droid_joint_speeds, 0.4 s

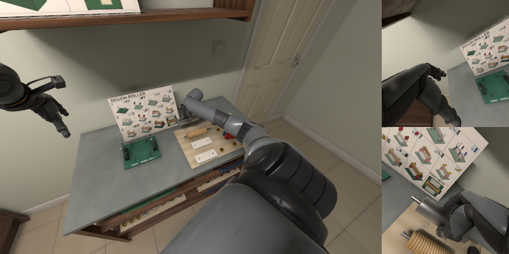R joints 23 52 -20 78 45 -66 28, 614 -473 126, -19 6 -98, 94 -28 -20, 38, tips 17 19 123, 26 74 125, 6 74 125, -14 43 56. L joints 92 57 -67 92 -107 79 -124, 603 57 431, 0 0 -100, -100 0 0, 96, tips 17 13 122, 29 -106 123, 6 -107 125, -18 -107 121. Torso joints 757. Base. Head -41 45. Camera 110 -55 714, 53 -46 -71, -66 -75 0

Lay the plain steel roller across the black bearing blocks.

[0.22, -0.22, -0.22, 0.38, -0.30, -0.40, 0.56, 0.78, 0.009, 0.049, -0.028, -0.003, -0.027, -0.010, 0.000, -0.024, -0.010, 0.000, 0.000, 0.000, 0.01, 0.00, 0.00, 0.01, 0.00, 0.01, 0.01, 0.00, 0.000, 0.000, 0.000, 0.000, 0.000, 0.000, 0.000, 0.000, 0.000, 0.000, 0.000, 0.000, -0.002, 0.000, 0.000, 0.000, 0.00, 0.00]
